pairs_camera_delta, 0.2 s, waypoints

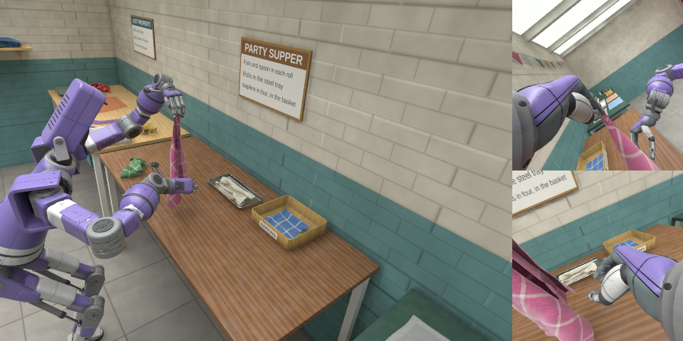R -305 65 1367, -12 15 98, 99 0 12, 26, tips 15 27 124, 21 68 125, 4 67 126, -12 68 122. L -339 -231 1326, 25 97 -4, -48 16 86, 0, tips 12 -48 123, 21 -51 126, 3 -48 126, -13 -47 121. Base. Camera 937, 7 -88 -46

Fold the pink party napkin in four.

R: position x=-3 y=-7 z=+7 rotation rx=+0.7 ry=+4.9 rz=+3.6 grip=-1 thumb thumb_x=+0 thumb_y=+0 thumb_z=+0 index index_x=+0 index_y=+0 index_z=-1 ring ring_x=+0 ring_y=+0 ring_z=+0 | L: position x=+0 y=-1 z=+0 rotation rx=+0.0 ry=+0.1 rz=-0.1 thumb thumb_x=+6 thumb_y=-17 thumb_z=-8 index index_x=-1 index_y=+14 index_z=-6 middle middle_x=+2 middle_y=+8 middle_z=-4 ring ring_x=+0 ring_y=-1 ring_z=+0
